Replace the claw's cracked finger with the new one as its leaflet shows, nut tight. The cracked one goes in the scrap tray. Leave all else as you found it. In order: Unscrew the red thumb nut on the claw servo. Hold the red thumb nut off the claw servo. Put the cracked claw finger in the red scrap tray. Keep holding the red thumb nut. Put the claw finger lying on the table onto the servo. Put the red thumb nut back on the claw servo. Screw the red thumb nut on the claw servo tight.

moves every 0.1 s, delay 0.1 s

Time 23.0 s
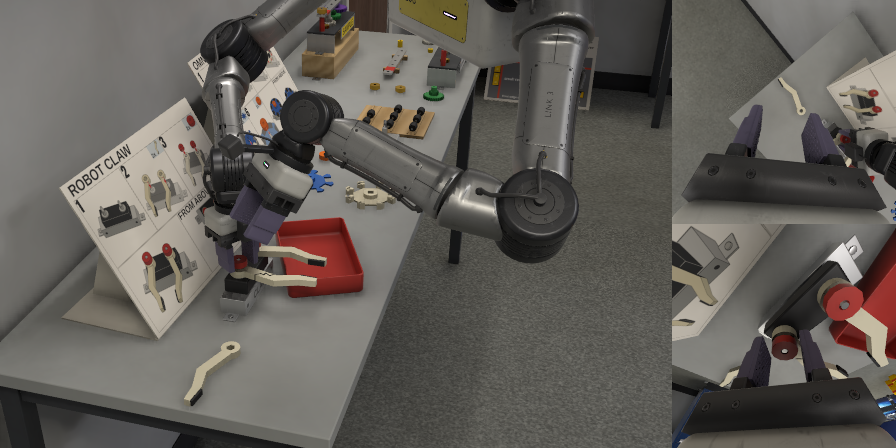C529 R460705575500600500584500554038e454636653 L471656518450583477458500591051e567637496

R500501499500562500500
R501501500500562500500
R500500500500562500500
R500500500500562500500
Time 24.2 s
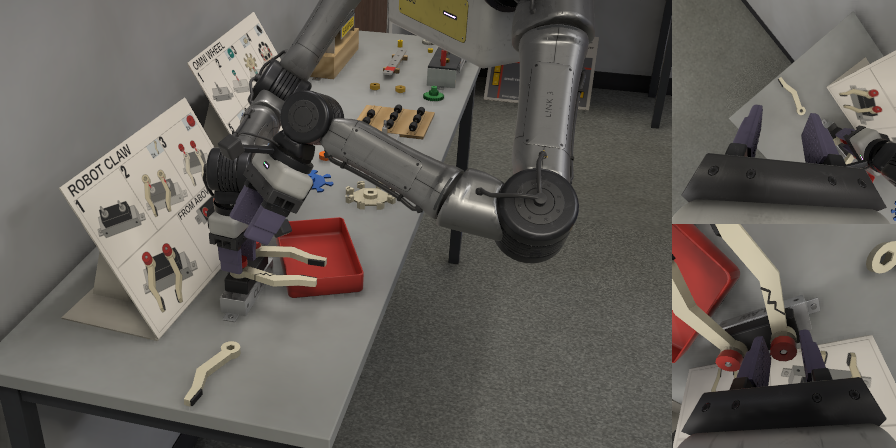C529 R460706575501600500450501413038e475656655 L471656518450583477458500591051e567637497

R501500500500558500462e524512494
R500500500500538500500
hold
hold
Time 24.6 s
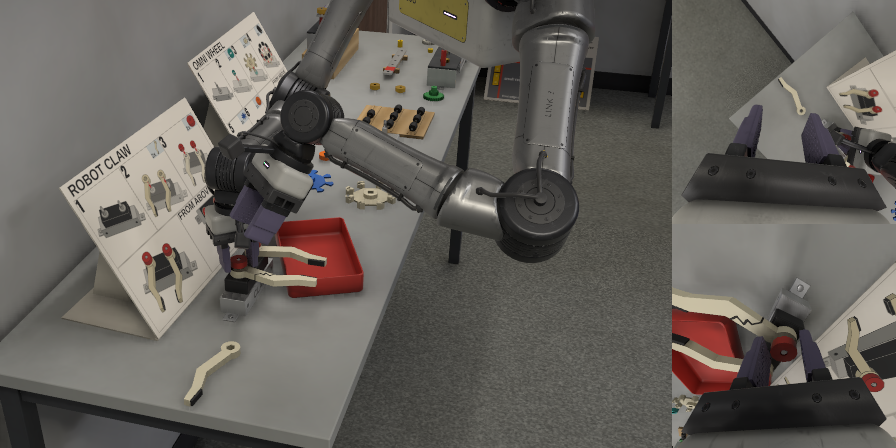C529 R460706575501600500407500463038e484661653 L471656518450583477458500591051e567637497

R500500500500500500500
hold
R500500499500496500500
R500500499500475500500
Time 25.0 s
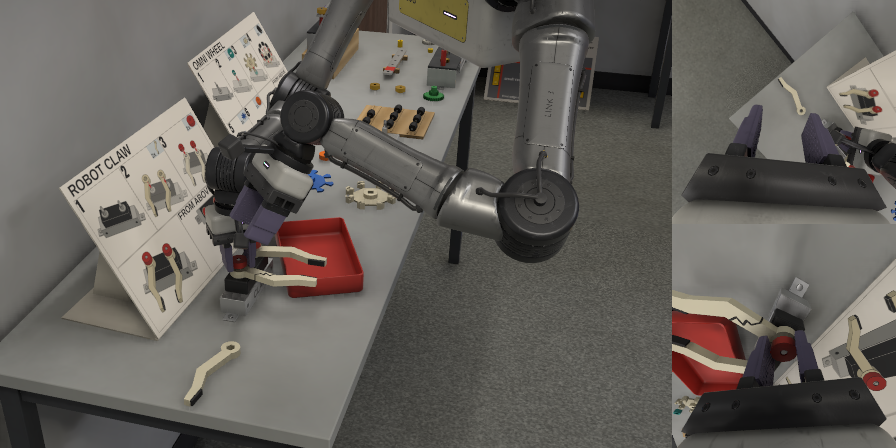C529 R460706575500600500407500463028e484661653 L471656518450583477458500591051e567637497

R500500499500453500500
R500499499500440500500e473485506
R500499499500438500500
R500499499500437500500
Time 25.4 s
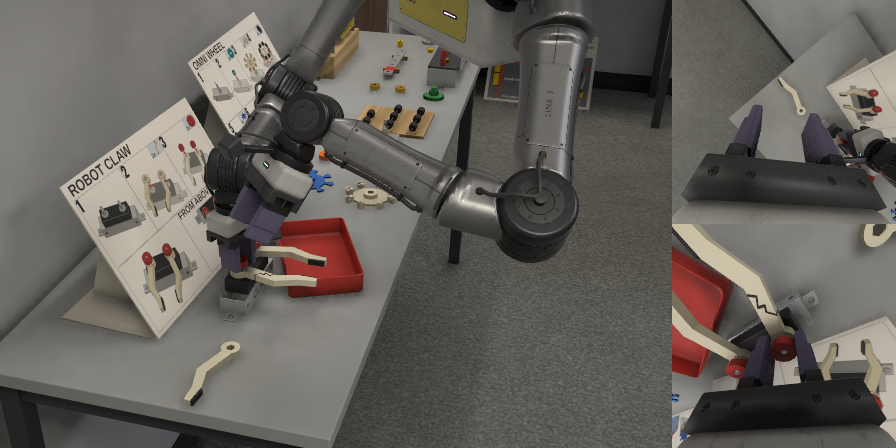C529 R460706575500600500450500414028e478658655 L471656519450583477458500591051e567637497

R500499499500437500500
R500499499500438500500e476482502
R500499500500438500500
R500499500500438500500
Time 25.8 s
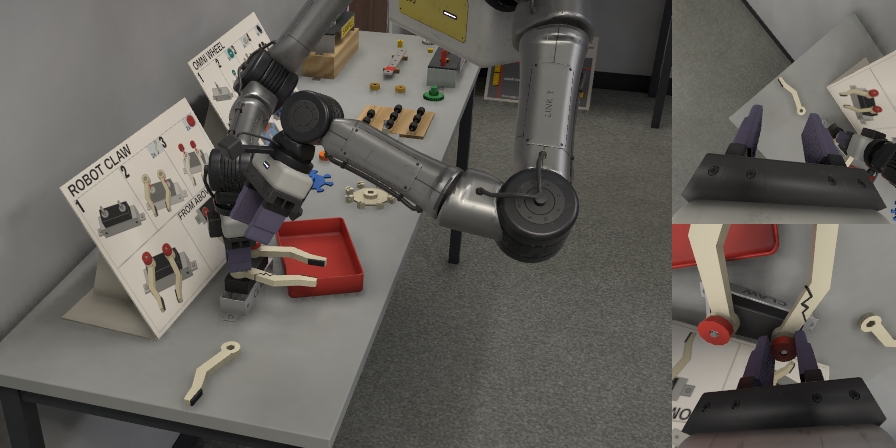C529 R460706575500600500535500406028e468651656 L471656519450583477458500591051e567637497

R500499500500438500500
R500499500500438500500
R500498500500438500500e482480497
R500498500500438500500
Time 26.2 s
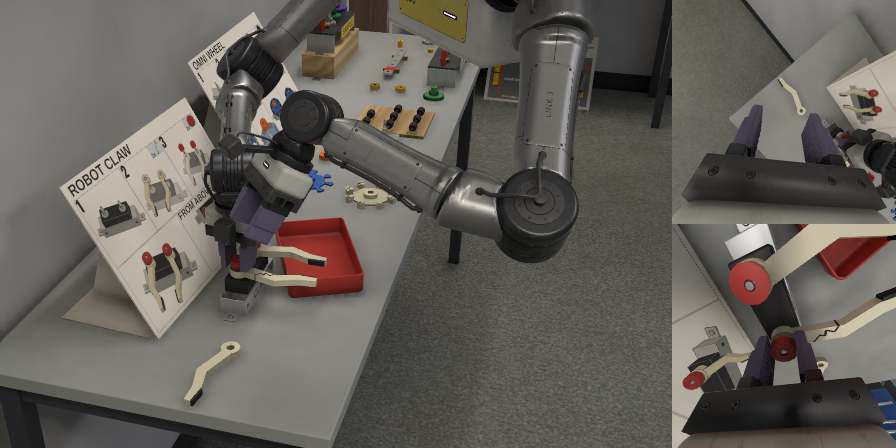C529 R460706575500600500595500468028e461644655 L471656518450583477458500591051e567637496

R500498500500437500500
R500498500500438500500
R500498500500438500500
R500498500500438500500
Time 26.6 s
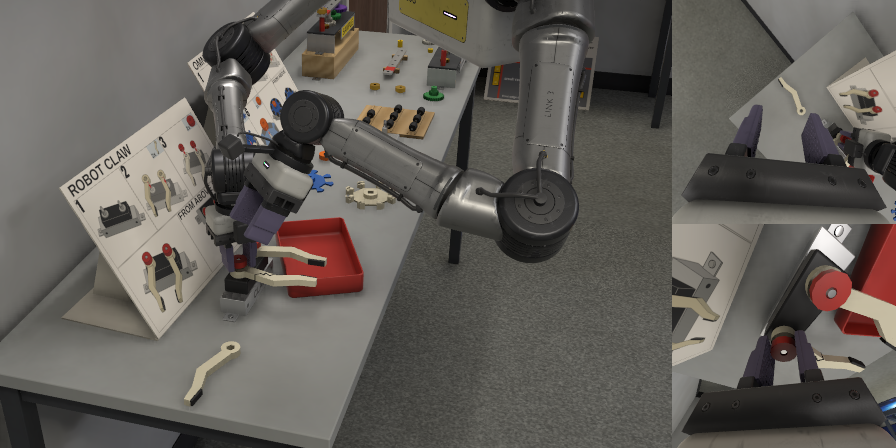C529 R460706575500600500585500553028e455637653 L471656518450583477458500591051e567637497

R500498500500437500500e488481493
R500498500500437500500
R500497500501438500500
R500497500500438500500
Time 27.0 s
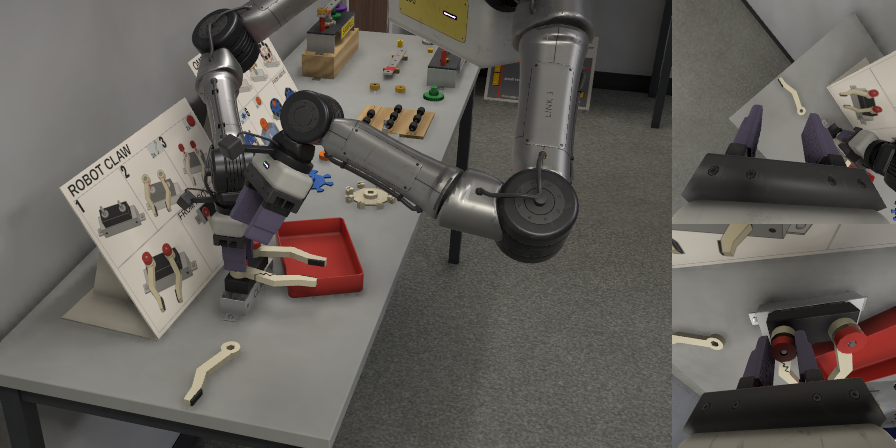C529 R460705575500600500512500599028e450630651 L471656518450583477458500591051e567637497

R500497499500438500500
R500497499500438500500
R500497499500437500500e493482491
R500497499500437500500
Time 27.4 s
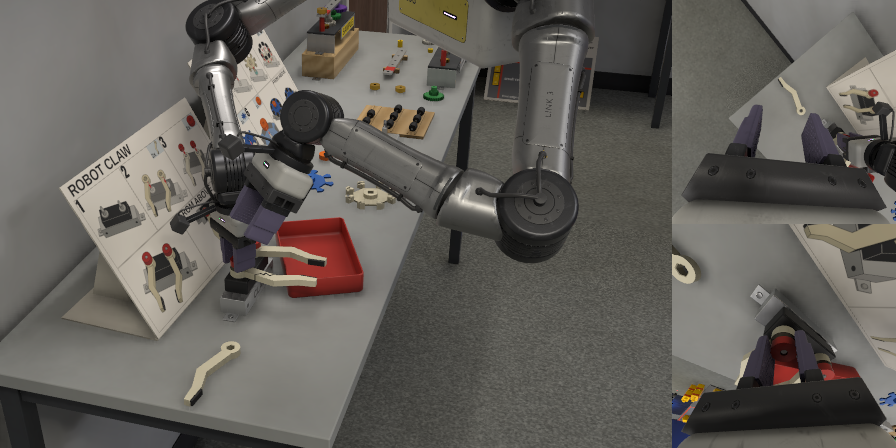C529 R460705575500600500431500573028e448624648 L471656519450583477458500591051e567637497

R500497499500442500500
R500497499500462501500
hold
hold
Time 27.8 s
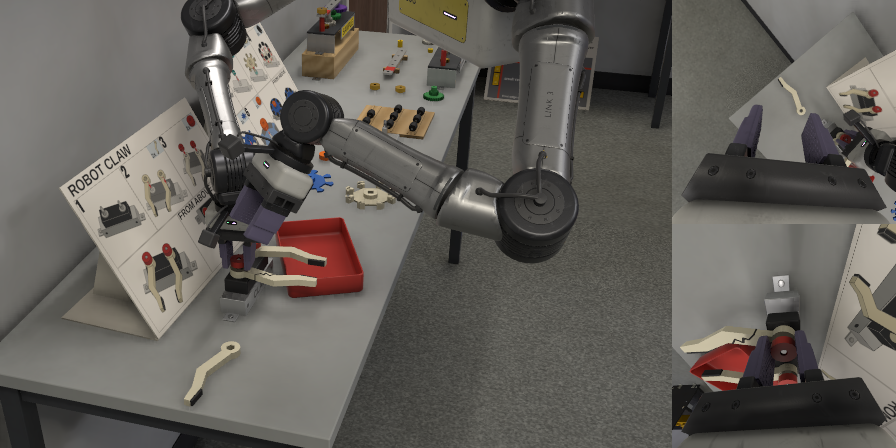C529 R460705575500600500401500514028e446619645 L471656519450583477458500591051e567637496

R500497499500500500500
hold
hold
R500497499500500500510
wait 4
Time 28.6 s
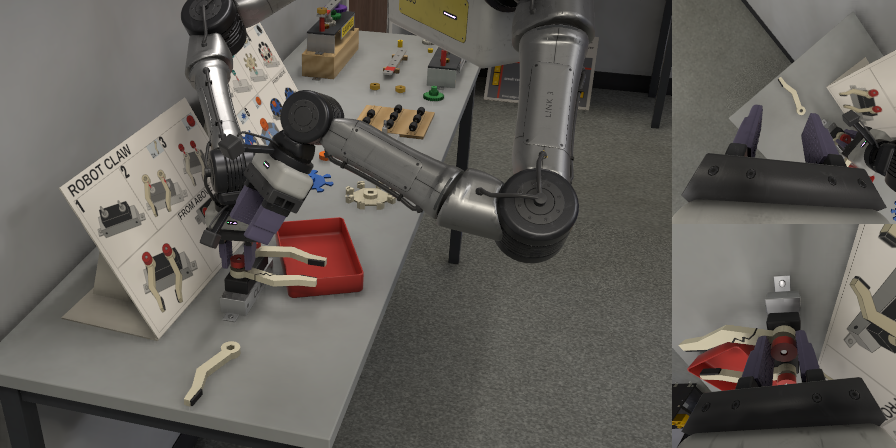C529 R460705575500600500401500514034e446619645 L471656519450583477458500591051e567637496

hold
R500501502500504500500
R500501501500525500500
R500501500500547500500
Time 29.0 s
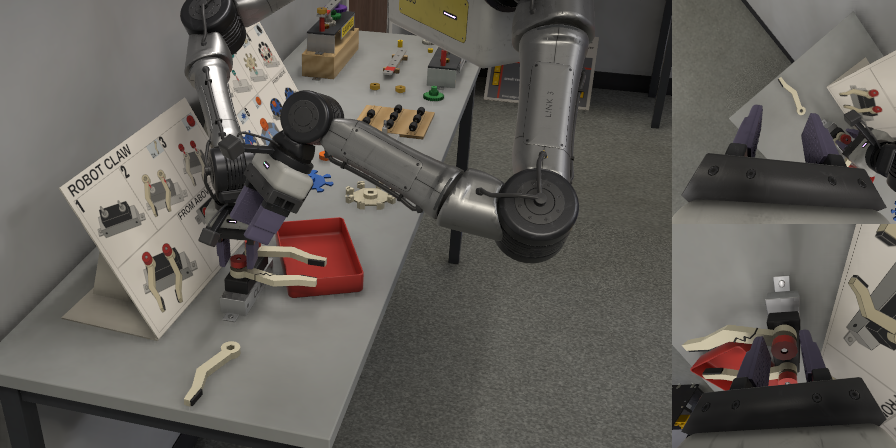C529 R460705575500600500402500519038e446619645 L471656518450583477458500591051e567637497

R500501500500560500500e504511506
R500500500500562500500
R499500500500562500500
R500501500500562500500
